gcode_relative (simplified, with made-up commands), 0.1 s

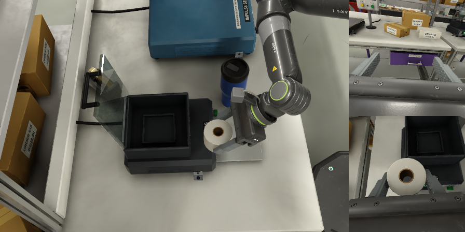R 375 -541 188, 39 -57 -72, -83 -56 0, 67. L 591 343 141, 42 -90 -12, -90 -43 4, 110. Camera 753 -374 1004, -40 -30 -87, -50 86 -7

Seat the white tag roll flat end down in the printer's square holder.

T1 G91 G1 X1.9 Y-23.2 Z0.1 A-0.3 B0.3 C-1.4 S57.0
T2 G91 G1 X0.0 Y0.1 Z0.0
